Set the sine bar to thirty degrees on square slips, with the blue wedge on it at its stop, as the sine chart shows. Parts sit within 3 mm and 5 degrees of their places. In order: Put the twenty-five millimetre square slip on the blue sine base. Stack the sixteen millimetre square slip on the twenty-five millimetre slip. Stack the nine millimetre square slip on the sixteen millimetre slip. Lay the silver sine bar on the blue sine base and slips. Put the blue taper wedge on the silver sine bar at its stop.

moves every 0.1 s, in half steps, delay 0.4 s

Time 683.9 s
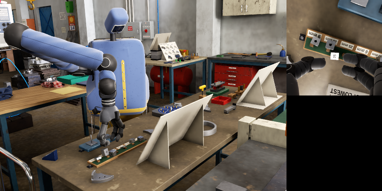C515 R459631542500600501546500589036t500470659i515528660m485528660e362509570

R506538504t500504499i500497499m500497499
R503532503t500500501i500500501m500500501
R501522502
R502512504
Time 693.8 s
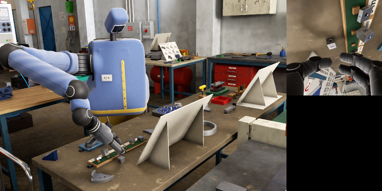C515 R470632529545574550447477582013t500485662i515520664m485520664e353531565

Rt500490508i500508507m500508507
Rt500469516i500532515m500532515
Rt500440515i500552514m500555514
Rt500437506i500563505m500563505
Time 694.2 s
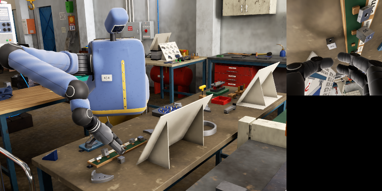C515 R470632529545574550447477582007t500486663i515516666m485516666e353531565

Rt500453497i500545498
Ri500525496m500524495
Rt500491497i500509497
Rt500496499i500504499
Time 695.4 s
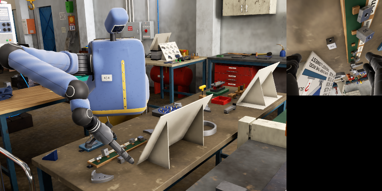C515 R470632529545574550447477582153t500409677i515585679m485584679e353531565

Rt500512503i500490502m500490502
Rt500512502i500490501m500490501
Rt500509501i500490501m500490501
Rt500506501i500490501m500490501
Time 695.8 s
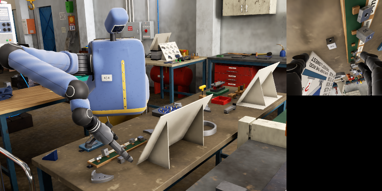C515 R470632529545574550447477582125t500426683i515573683m485573683e353531565

Rt500506500i500490500m500490500
Rt500507499i500485500m500485500
R502500504t500506499i500485500m500485500
R502504504t500507499i500485499m500485499
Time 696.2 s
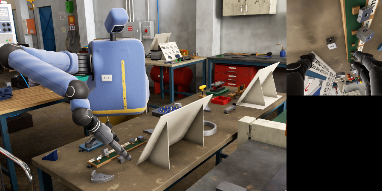C515 R470632529545574550447477582099t500440686i515561684m485561684e353531565

R501508502t500509499i500489499m500485499
R501508502t500509498i500492498m500485498
R501506502499500498500t500508498i500494498m500485497
R501506502t500508498i500495498m500486497
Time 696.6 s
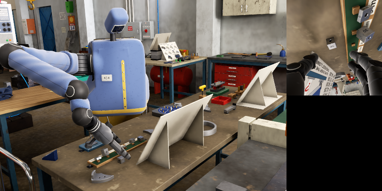C515 R470632529545574550447477582076t500448685i515546685m485546685e353531565

R501508502t500508497i500495498m500486496
R502508504t500508497i500495498m500486496
R502508504t500507497i500495498m500486495
R501510502t500508497i500496498m500487495
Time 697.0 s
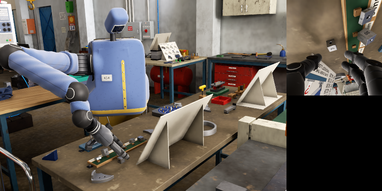C515 R470634529545574550447477582051t500458683i515534683m485528683e353533565

R501512502t500506497i500496498m500489495
R501512502m500492495
R501512502m500495496
R503514503m500496496
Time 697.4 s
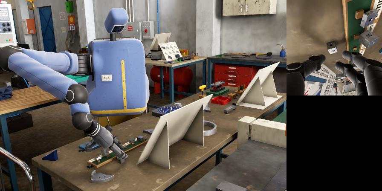C515 R470636529545574550447478582030t500468680i515528680m485511678e353534565

R503514503m500497497
R501514502m500497497
R501508502m500497497
Rm500497497
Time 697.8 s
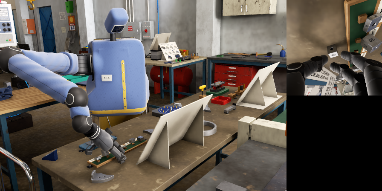C515 R469639529545574550447478582016t500474677i515525679m485500672e353536564

hold
hold
Rt500508500i500491499m500500499
hold
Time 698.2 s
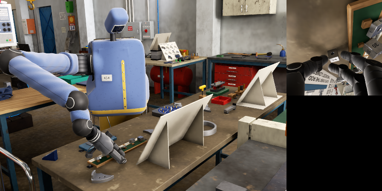C515 R469642529545574550447478582014t500474677i515525678m485496668e353538564

Ri500491499
Rt500507499i500490498
Rt500509498
Rt500512496i500490497
Rt500514495
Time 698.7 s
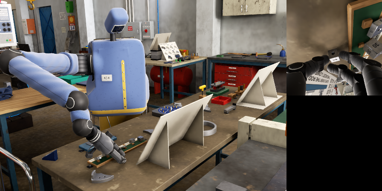C515 R470642529546574550447478582006t500478677i515520678m485494665e353538564

Rt500514494
Rt500514493
hold
hold
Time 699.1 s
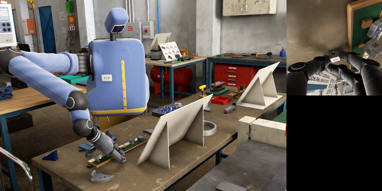C515 R470642529546574550447478582004t500480678i515519679m485494665e353538564

hold
R503484503
R502468504
R498446505504508505500
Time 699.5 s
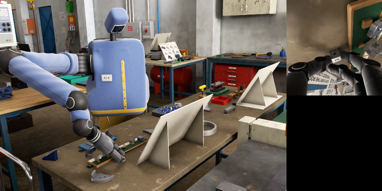C515 R470642529545574550447478582003t500483676i515522680m485495666e353538564

R491434510509520511500
R482436519518534521500e463484516
R475446528523546527500e452496519
R472462534524552529500e442512521
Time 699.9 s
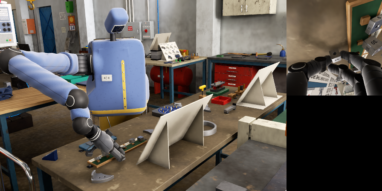C515 R470639529546574550447478582003t500484676i515522680m485495666e353536564

R469476533525552531500
R469486533526552530500
R473490534526552528500
R471492533526554528500
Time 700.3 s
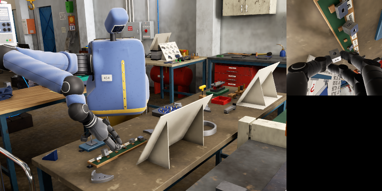C515 R466627533547575547471462588003t500484676i515522680m485495666e344533568

R473494532527552527500
R473496532529552526500e458522519
R474496529531552526500e464518518
R474496529530552524500
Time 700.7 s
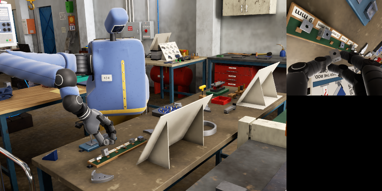C515 R459624540548577542516445582003t500484676i515522680m485495666e331538573

R475498528532550523500
R475498528535550524500
R475498528535550524500
R475500528537550523500
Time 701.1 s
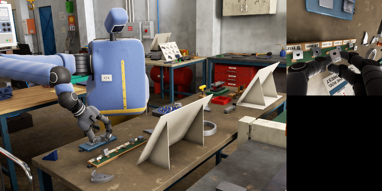C515 R453623546548578540555438556003t500484676i515522680m485495666e322542577

R475500528538548522500e469524518
R475500528538546522500e475522518
R474500529539546524500e473524518
R474500529541546523500e470526520
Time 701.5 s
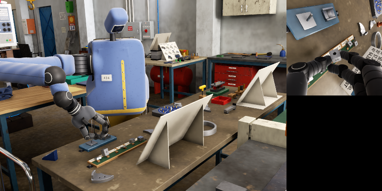C515 R447623551549577540579441515003t500484676i515522680m485495666e314548581

R474500529541544523500
R472500530543544523500
R469502533543544523500
R467502534543542523500
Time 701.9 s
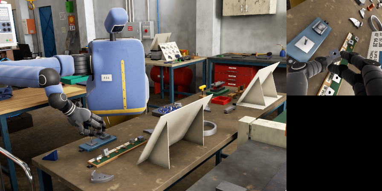C515 R441624557551574543586458471003t500484676i515522680m485495666e308553585

R466502537544540524500
R464504538541538523500
R466508537536532521500e464518533
R474512529524520514500
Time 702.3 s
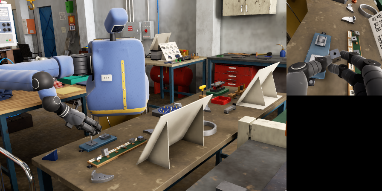C515 R435625563554569548575487435003t500484676i515522680m485495666e301559591

R484514518512510508500
R493508510
hold
R503498503500500500500
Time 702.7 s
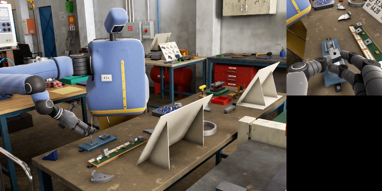C515 R427626571557564552554520418003t500484676i515522680m485496666e293564598

hold
hold
hold
R503498501497500497500
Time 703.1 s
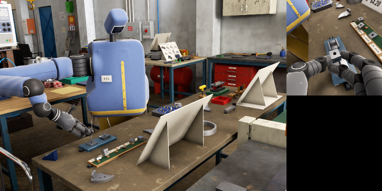C515 R425628573557563553549526417003t500484676i515522680m485496666e291566600

R503496501492502492500
R503496501489504490500
R502496499489504490500
R502498499492502492500
R504502500
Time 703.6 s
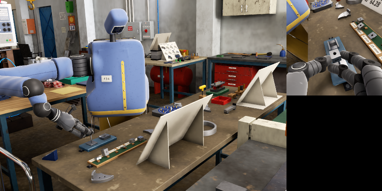C515 R425628573558563552549524416003t500484676i515522680m485496666e291566600

R503504501
R501506502
R501506502
R502508504
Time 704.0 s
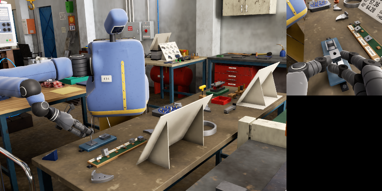C515 R425628572563562547549515414003t500484676i515522680m485496666e287568605

R502508504
R501508502
R503508501
R503508503498500501500
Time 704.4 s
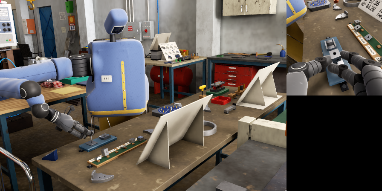C515 R425630572563562547549516414003t500484676i515522680m485496666e287569605

R502508504
R501508502
R503508501
R503508501
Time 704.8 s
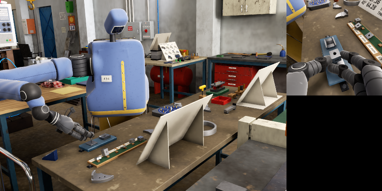C515 R425633572563562547549516414003t500484675i515522680m485496666e287570605

R501508502
R502508504
R502508504
R501508502
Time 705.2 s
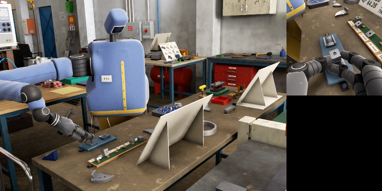C515 R425635572563563547549515414003t500484675i515522680m485496666e287571605

R501508502
R502508504
R503508503
R503508501
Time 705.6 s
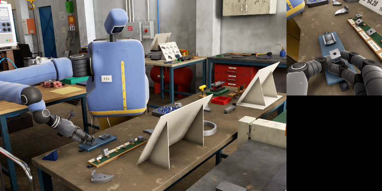C515 R425637572563563546549515414003t500484675i515523680m485496666e287572605

hold
Rt500497502
Rt500495503m500498500
Rt500494503m500497500
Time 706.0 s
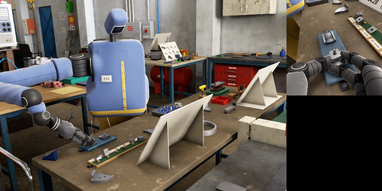C515 R425640572563563547549515414003t500484675i515523680m485496666e287573605

Rt500488501i500503500
Rt500493498i500507501m500499502
R501498506t500493497i500510501m500501502
Rt500498499m500504503
